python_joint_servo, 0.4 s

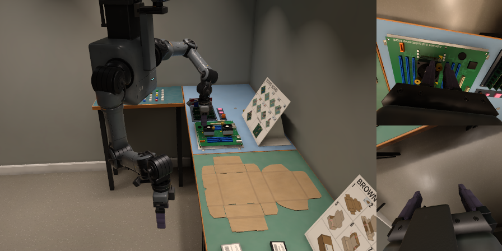R joints -3 -5 39 121 -5 -115 -48, 313 -447 99, 0 0 -100, 24 -97 0, 94. L joints 50 79 -80 130 -71 -24 153, 271 355 85, 0 0 -100, -31 95 0, 23. Torso joints 497. Base. Camera 656 -1265 897, -25 86 -45, 96 28 -1
right.servo_j([-0.049, -0.090, 0.676, 2.112, -0.093, -2.015, -0.838])
right.gripper.move(0.094)
left.servo_j([0.873, 1.386, -1.402, 2.264, -1.234, -0.420, 2.677])
left.gripper.move(0.023)
torso.move(0.497)
base.move(0.000, 0.000, 0.000)

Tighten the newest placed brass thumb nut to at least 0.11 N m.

left.servo_j([0.868, 1.386, -1.396, 2.264, -1.235, -0.419, 2.781])
left.gripper.move(0.009)
